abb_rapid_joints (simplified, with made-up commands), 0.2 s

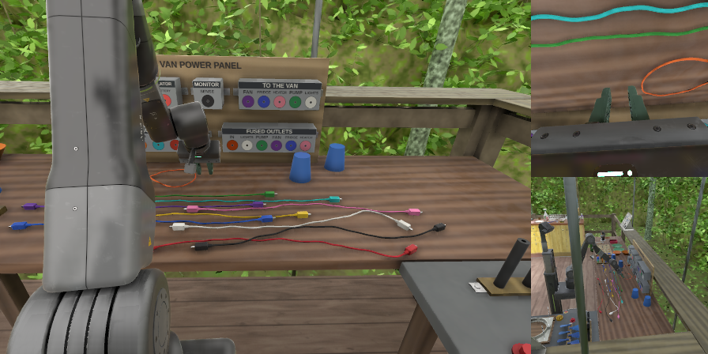R joints -5 38 96 -14 14 19, 643 -26 67, 53 -1 -85, 3 100 0, 24. Torso joints 380. Base. Camera -136 -151 443, 89 -7 -46, -7 -100 2
MoveAbsJ [-5.0,37.8,96.2,-14.2,14.4,19.2], v10, fine, tool0;
g_MoveTo 24.5;
Set_torso [380.4];
Set_base [0.0,0.0,0.0];

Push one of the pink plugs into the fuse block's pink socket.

MoveAbsJ [-3.5,36.0,93.2,4.0,18.6,-5.9], v400, fine, tool0;
Set_base [0.0,0.1,0.0];
